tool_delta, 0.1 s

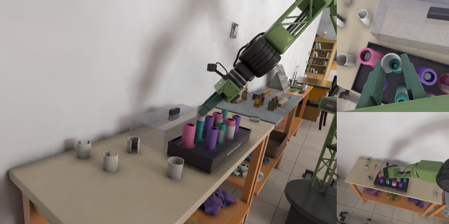R 127 200 688, -59 80 7, 11 0 99, 29. Base. Camera 332, 3 29 96, 99 -11 0

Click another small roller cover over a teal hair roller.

R493500509500500500491 B500500500
